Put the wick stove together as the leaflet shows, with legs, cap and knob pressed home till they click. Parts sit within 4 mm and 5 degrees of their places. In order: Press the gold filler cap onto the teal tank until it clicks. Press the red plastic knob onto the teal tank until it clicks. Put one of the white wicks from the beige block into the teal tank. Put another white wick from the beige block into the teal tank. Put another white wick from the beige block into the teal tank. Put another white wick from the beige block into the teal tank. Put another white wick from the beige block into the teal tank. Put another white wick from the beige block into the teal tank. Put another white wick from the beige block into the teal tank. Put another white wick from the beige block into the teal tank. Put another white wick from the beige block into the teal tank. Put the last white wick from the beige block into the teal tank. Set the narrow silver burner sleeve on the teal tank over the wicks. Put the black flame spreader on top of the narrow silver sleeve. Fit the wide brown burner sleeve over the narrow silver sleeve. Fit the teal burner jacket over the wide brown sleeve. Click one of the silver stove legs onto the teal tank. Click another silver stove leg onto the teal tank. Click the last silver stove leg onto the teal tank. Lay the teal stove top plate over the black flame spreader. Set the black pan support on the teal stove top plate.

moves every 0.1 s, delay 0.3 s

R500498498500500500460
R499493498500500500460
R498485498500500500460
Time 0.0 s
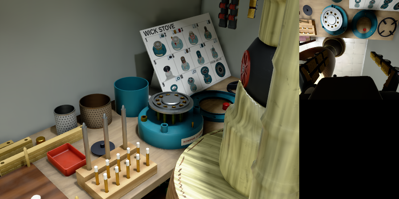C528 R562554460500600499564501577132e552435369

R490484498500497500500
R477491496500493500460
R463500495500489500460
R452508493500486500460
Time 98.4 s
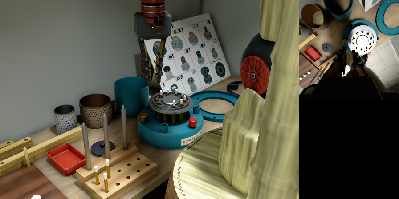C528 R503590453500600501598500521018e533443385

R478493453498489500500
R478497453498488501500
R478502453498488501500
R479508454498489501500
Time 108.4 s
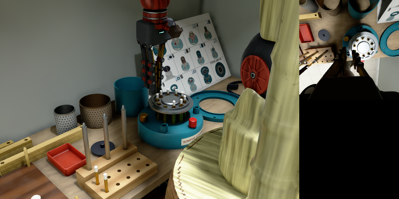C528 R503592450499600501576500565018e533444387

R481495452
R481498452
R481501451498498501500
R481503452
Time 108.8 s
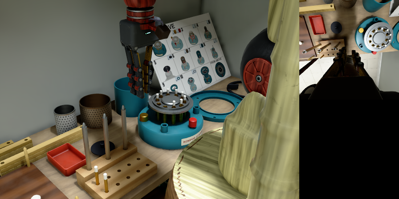C528 R495588429500600501574499567018e535440372

R482508453
R482513454498499501500
R483521457498498501500
R486529462
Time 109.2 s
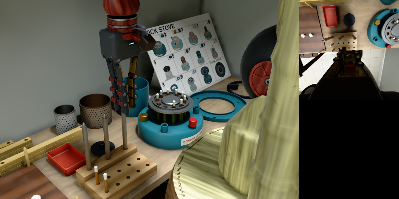C528 R486588409500600501573499569018e536439363

R490535472499499501500
R494538481
R498532490
R500522496
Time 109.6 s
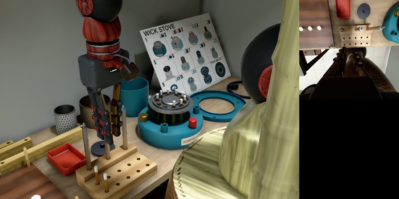C528 R479597391501600501571499570018e529441362

R501510499499500501500
hold
hold
hold
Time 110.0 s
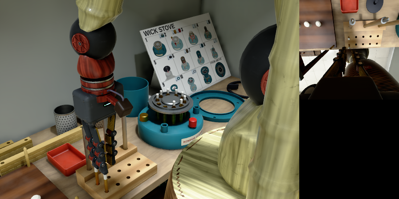C528 R476611385501600501571499570018e517447366

hold
R501500501
hold
R502499501
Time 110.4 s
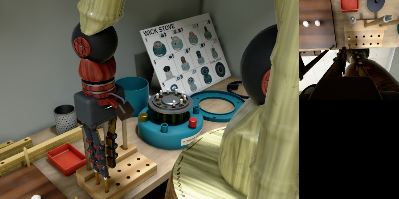C528 R477612385500600500571500570018e517448367

hold
hold
hold
R501507501
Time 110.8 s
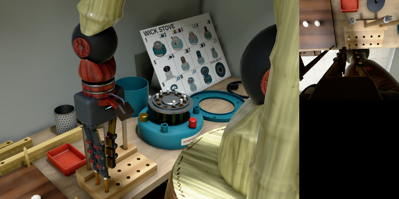C528 R477612386500600500571500570018e516448367

R501515501
R501517501
R500513501500500501482
R502507500
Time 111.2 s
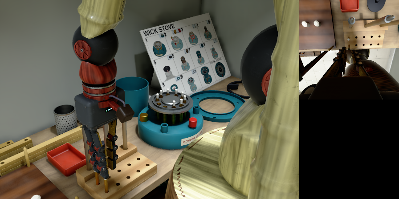C528 R477614386500600500571500570018e515448368

R502502499
hold
hold
hold
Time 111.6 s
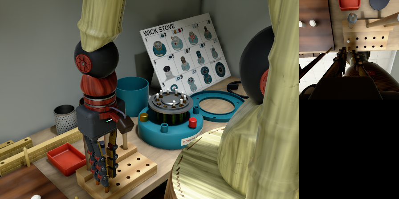C528 R477620386500600500571500570018e510452370

hold
hold
R502499500
hold
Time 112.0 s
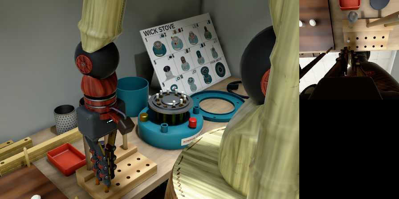C528 R477620386500600500571500570007e510452370

hold
hold
R502487500
R502475501
R503467503
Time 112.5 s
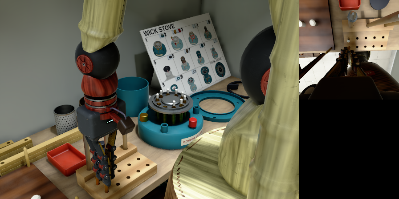C528 R477620386499600500571500570006e510452370

R505465508
R509464519
R514464531500500499500
R518468538
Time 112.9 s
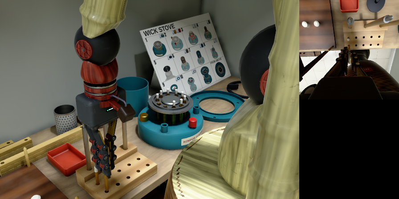C528 R477613386499600500571500571006e518447367

R520472542
R521476544
R522479545
R522482547502500499500
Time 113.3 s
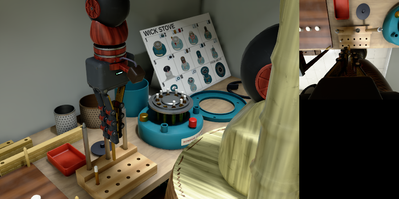C528 R482597398499600499571502571006e531441365

R523485547
R523487548
R523490548
R523493549
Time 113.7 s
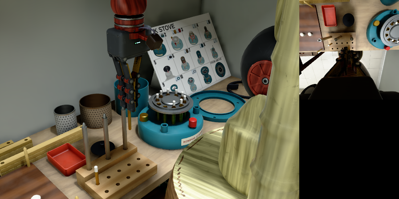C528 R491588417499600499571502571006e537439366

R523497549501500500500
R523501546
R521505541
R515508530502500499500
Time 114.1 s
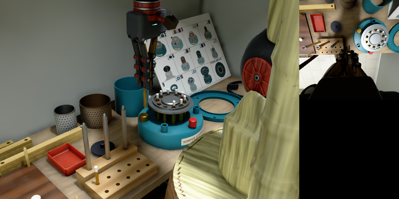C528 R500584437499600499571501571006e537440374

R509510518
R504506508
hold
R501499499
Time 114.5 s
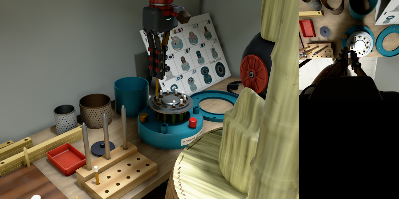C528 R508586454498600499571502571006e537443385

hold
hold
hold
R500498499
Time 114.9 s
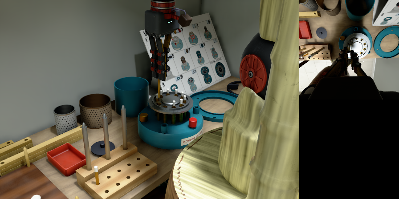C528 R509588457499600501571500571006e536444388

R499498498
hold
hold
hold
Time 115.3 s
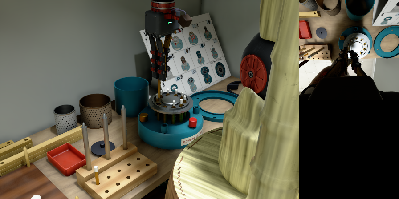C528 R509588457499600501571500571006e536444388

R501505499
R501512498499500500500
R501512498
R501508500
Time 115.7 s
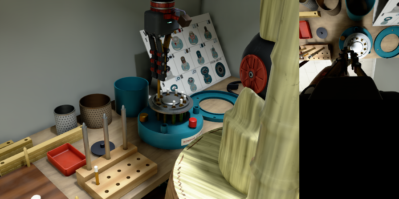C528 R509588457499600501571500571006e536444388

R501507499
R501509498
R500517498
R500525499
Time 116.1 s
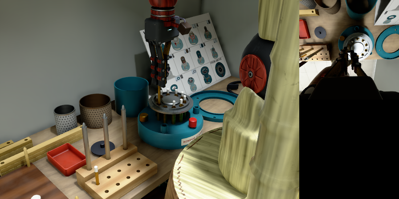C528 R509594457499600499571501571006e535446391

R500526500
R500520499501500501510
R501510498501500501507
R501503498
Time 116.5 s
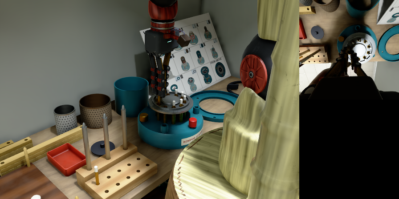C528 R509603456499600499571501571006e533449396

hold
hold
hold
hold
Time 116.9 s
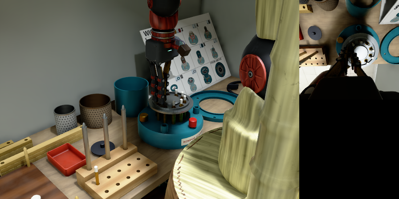C528 R509607456498600500571501571008e532452400

hold
hold
hold
R501487498500500500504
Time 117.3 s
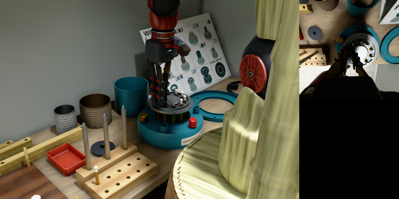C528 R509607457498600500571501571014e532452400

R500475497
R500467493
R498466485500499500500
R494467472500498500500
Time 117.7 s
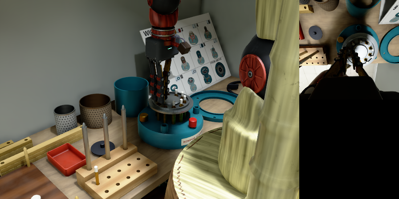C528 R509604456498600500571501571014e532451399

R491471460500497499500
R487478453499497499500
R483486451499497500500
R480494451499496500500
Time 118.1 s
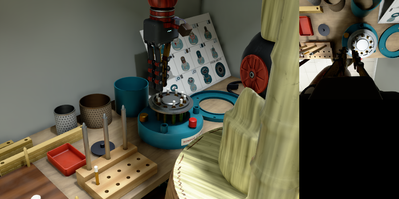C528 R508592450498600500569501572018e536444386

R478500451499496500500
R475507453499497500500
R473512456498497501500
R471517459498496501500
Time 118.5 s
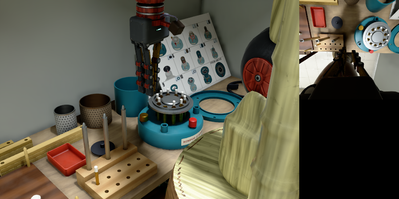C528 R500586427500600501565499576018e539439369

R471522461499496501500
R470526464499497501500e471508510
R470528467499497501500e465511512
R471531472e461514512
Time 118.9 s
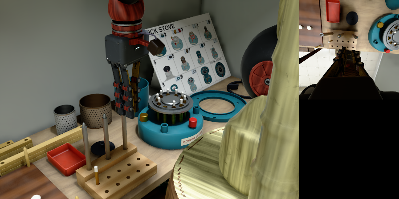C528 R488592409500600501561499579018e536439365

R475531477498498501500
R482526484
R490519491499499502500
R496509497
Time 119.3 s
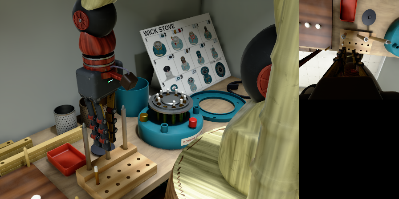C528 R475605396501600501558498581018e522444368

hold
R501499500
hold
hold
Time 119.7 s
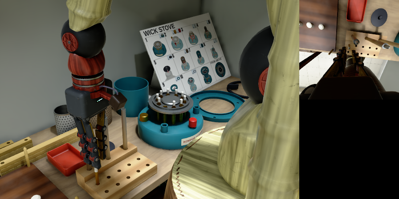C528 R471612392500600500557500582018e512449371

R501499500
R502499500
hold
R502498501
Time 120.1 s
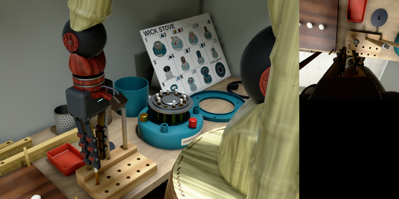C528 R470612392500600500557500582018e512449371

hold
hold
R501499500
R501504500
R501511500
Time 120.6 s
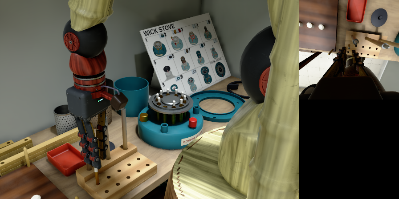C528 R471612392500600500557500582018e513449371

R501516501
R500515501
R501511500500500500482
hold
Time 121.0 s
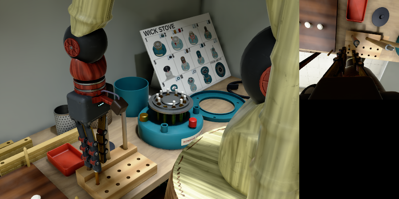C528 R471615392500600500557500582018e510450372

R502500500
R502499500
hold
hold
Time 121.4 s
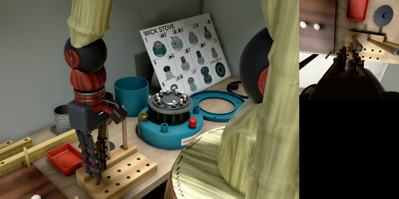C528 R470620392500600500557500582018e506454374

hold
hold
hold
R501486500
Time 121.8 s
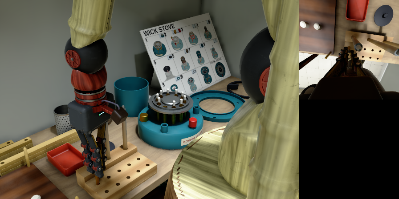C528 R471620392500600500557500582007e506454374

R501473500
R502463500
R503458500
R504452504
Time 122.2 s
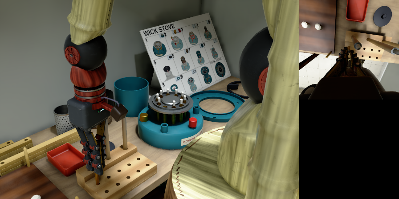C528 R470616393500600500557500582006e508453373

R506448509
R511450516
R517453523
R522459530
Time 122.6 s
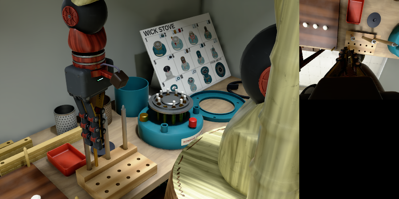C528 R472598393499600500557500582006e522443366

R526465534
R529472538
R530478541
R532486543
